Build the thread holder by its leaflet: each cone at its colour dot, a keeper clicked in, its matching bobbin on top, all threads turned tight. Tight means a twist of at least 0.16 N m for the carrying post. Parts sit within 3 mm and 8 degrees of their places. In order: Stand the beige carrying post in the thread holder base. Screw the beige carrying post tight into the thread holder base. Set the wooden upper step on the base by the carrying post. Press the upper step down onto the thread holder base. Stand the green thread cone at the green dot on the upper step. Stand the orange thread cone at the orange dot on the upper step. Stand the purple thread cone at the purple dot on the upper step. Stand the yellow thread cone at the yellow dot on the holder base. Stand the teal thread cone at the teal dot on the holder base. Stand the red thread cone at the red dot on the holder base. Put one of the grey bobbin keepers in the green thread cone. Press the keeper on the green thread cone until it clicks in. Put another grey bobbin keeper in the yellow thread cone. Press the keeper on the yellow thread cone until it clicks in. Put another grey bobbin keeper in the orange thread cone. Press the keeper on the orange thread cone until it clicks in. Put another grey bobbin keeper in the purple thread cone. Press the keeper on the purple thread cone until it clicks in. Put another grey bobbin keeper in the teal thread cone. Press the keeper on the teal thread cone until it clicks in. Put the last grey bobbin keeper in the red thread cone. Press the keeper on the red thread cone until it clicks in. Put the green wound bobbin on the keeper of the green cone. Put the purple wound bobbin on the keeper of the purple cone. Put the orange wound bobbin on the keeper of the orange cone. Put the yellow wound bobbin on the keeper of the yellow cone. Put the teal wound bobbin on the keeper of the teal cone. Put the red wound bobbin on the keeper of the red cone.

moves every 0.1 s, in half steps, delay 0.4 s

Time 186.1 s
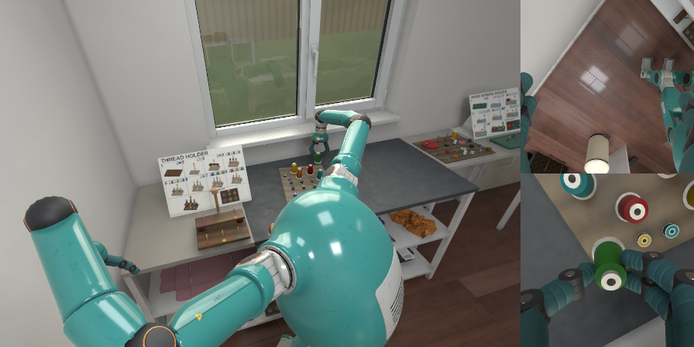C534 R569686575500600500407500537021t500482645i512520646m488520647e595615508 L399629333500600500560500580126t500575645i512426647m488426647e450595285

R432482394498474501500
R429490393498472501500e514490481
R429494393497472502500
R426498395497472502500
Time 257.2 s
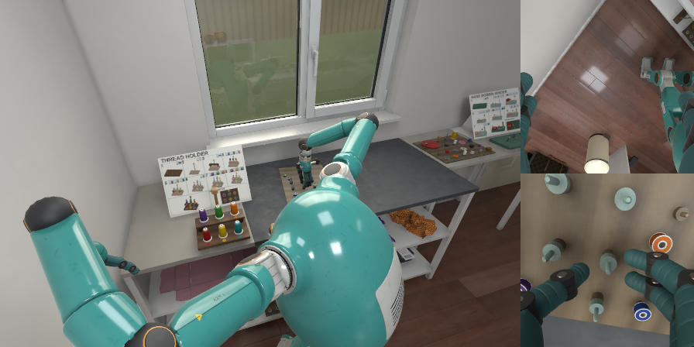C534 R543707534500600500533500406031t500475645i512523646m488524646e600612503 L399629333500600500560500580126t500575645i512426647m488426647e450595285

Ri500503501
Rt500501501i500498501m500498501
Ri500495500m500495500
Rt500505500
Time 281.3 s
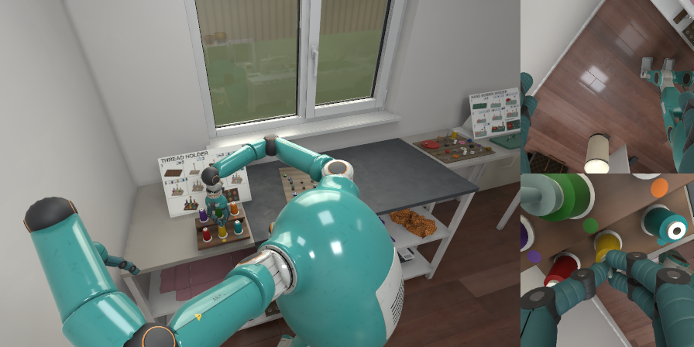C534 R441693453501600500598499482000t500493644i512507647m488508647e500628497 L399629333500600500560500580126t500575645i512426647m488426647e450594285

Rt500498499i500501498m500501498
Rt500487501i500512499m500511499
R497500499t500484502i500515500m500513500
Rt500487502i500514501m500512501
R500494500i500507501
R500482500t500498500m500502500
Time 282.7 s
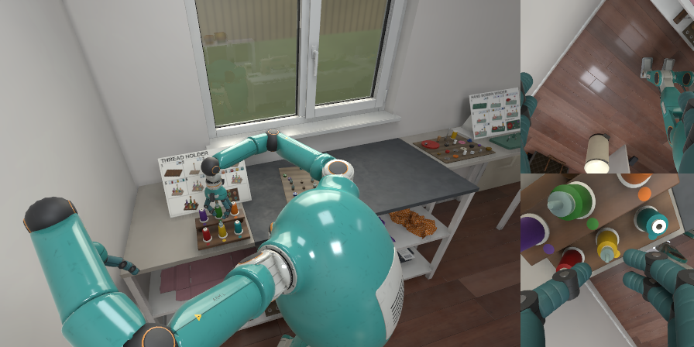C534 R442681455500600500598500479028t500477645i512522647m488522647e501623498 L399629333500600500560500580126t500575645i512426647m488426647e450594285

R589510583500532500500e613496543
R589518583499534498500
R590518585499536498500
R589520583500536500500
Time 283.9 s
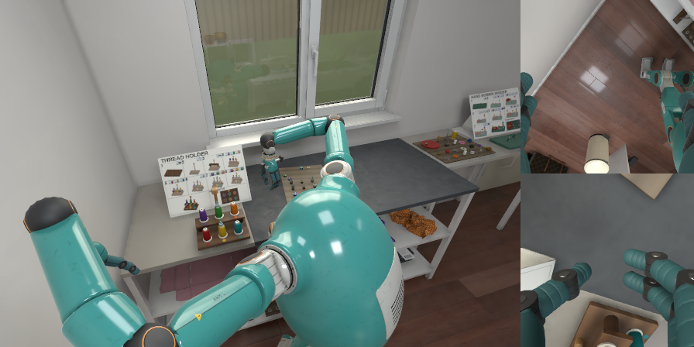C534 R499686507500600499560500420028t500477645i512522647m488522647e570618517 L399629333500600500560500580126t500575645i512426647m488426647e450594285

R575544568502518499500
R552544549502512499500
R529538527500508500500
R511522512
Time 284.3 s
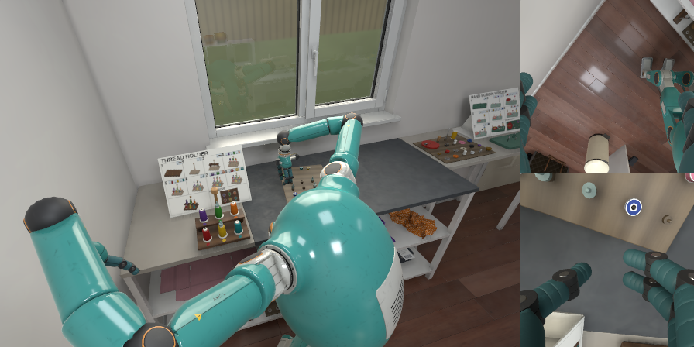C534 R518693524499600499541500409028t500477645i512522647m488522647e587615511 L399629333500600500560500580126t500575645i512426647m488426647e450594285

hold
hold
hold
R503510498502500499500
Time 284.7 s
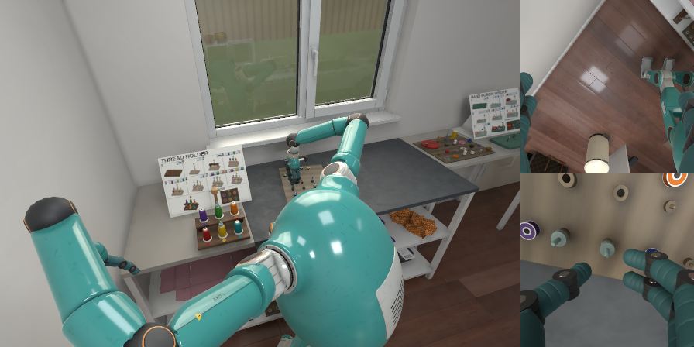C534 R528701533499600499533499406028t500477645i512522647m488522647e592615509 L399629333500600500560500580126t500575645i512426647m488426647e450594285

R506520499
R504528500
R501534502
R500532500501500497500
R500524500
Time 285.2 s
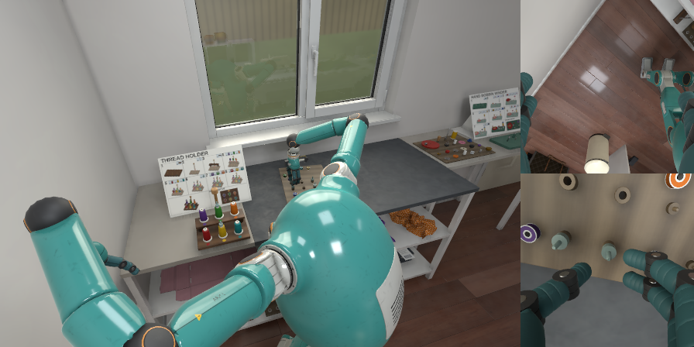C534 R528702533499600500533500406028t500477645i512522647m488522647e592615509 L399629333500600500560500580126t500575645i512426647m488426647e450594285

R500514500500500500500
hold
hold
hold
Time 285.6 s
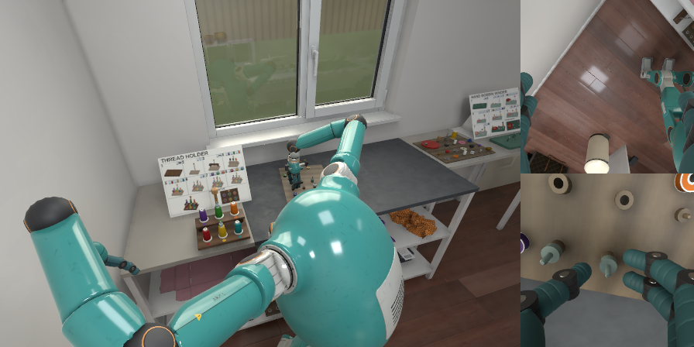C534 R528709534500600500533500406028t500477645i512522647m488522647e591617510 L399629333500600500560500580126t500575645i512426647m488426647e450594285

Rt500505500i500495500m500495500
hold
Rt500505500i500494500m500495500
Rt500505500i500494500m500495500
Rt500505500i500494500m500495500
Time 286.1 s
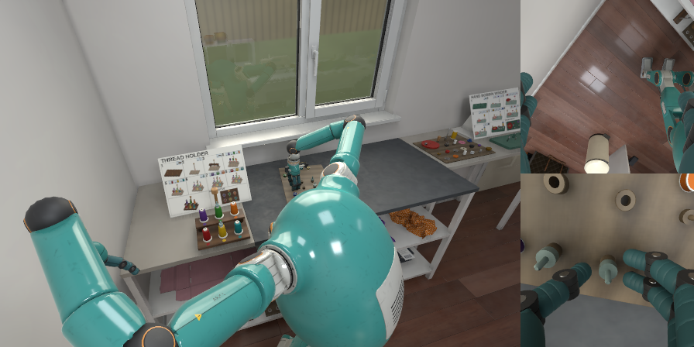C534 R528711534500600500533500406028t500477645i512522647m488522647e590618511 L399629333500600500560500580126t500575645i512426647m488426647e450594285

Rt500505500i500494500m500495500
Rt500505500i500494500m500495500
Rt500499500i500494500m500495500
Rt500503499i500497499m500498499
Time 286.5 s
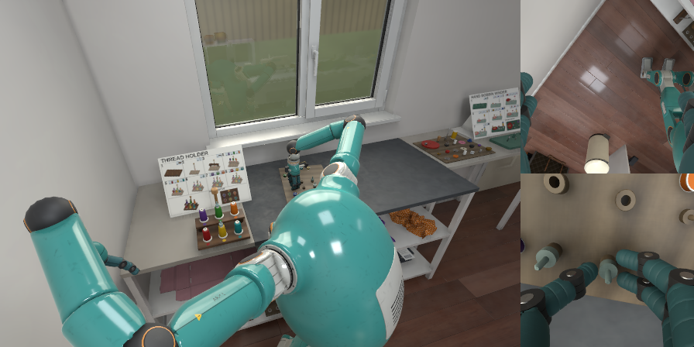C534 R528711534500600500533500406014t500484645i512515647m488515647e590618511 L399629333500600500560500580126t500575645i512426647m488426647e450594285

Rt500509496i500495497m500495497
R500500500t500515494i500492496m500493496
Rt500514494i500491496m500491497
R500490500i500490496m500490497
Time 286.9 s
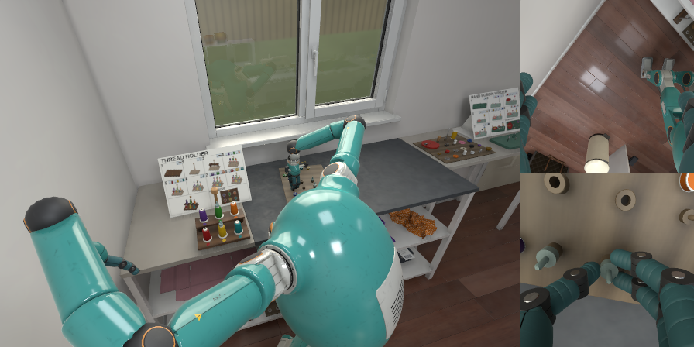C534 R528711534500600500533500406009t500485646i512510648m488511647e590618511 L399629333500600500560500580126t500575645i512426647m488426647e450594285

R500472500m500490496
R491454491500498500500
R473440476500496500500
R451436461499492498500
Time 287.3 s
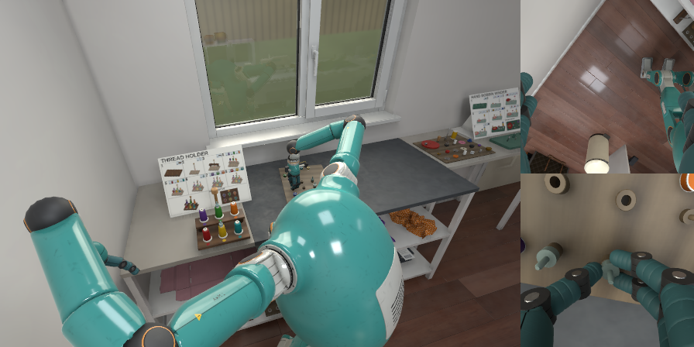C534 R528710534500600500533500406006t500488645i512510647m488511647e590618511 L399629333500600500560500580126t500575645i512426647m488426647e450594285

R431440447499488498500e465498515
R418448435497484499500
R411452430497482499500
R413458429497480499500
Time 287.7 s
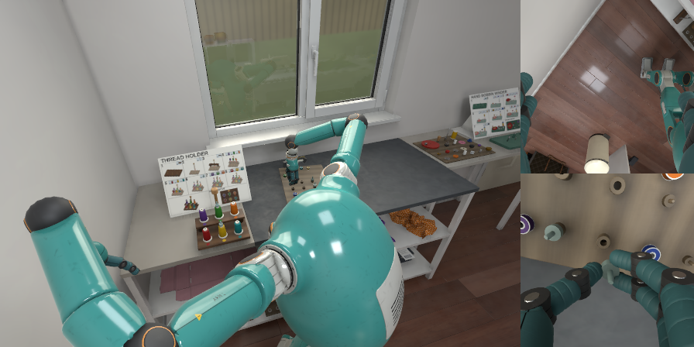C534 R525700530500600501535500406006t500488645i512510647m488511646e591615510 L399629333500600500560500580126t500575645i512426647m488426647e450594285

R410460429497478499500
R410462429497478499500
R408464430497478499500e396504514
R407466428497478499500e391496506
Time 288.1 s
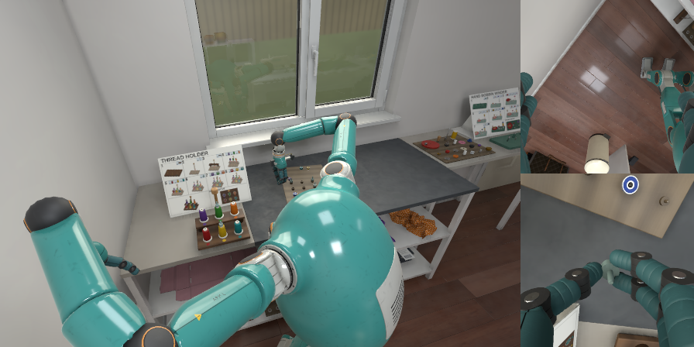C534 R507689516501600499547499412006t500488645i512510647m488511646e581616514 L399629333500600499560500580126t500575645i512426647m488426647e450594285

R409468427499480498500
R409470427499480498500
R408476425497482499500
R407480428498484501500
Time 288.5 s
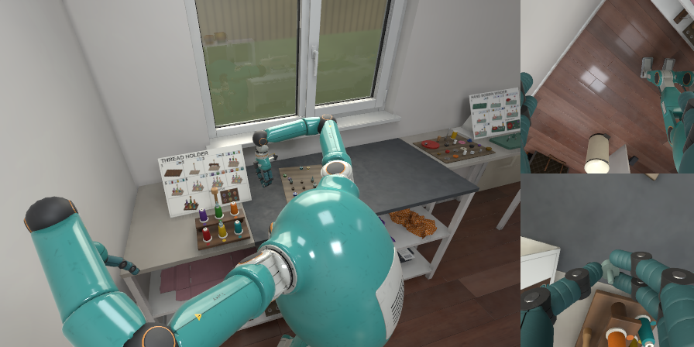C534 R487681501502600498561497421006t500488645i512510647m488511646e562618518 L399630333500600499560500580126t500575645i512426647m488426647e450594285

R412488432500486500500e396496464
R430502443500490500500
R454516462498494501500
R476520481
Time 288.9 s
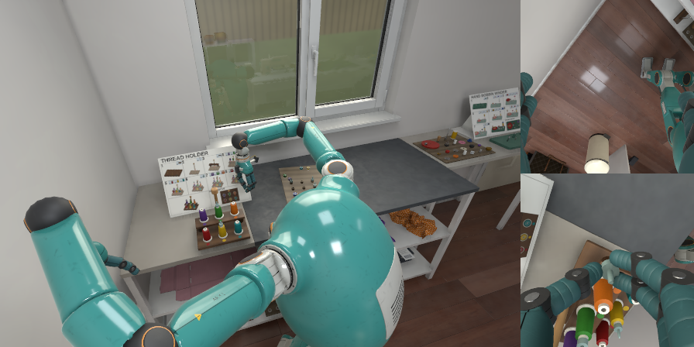C534 R470675487504600497570495429006t500488645i512510647m488511646e537618516 L399629333500600499560500580126t500575645i512426647m488426647e450594285

hold
R499502498
hold
hold
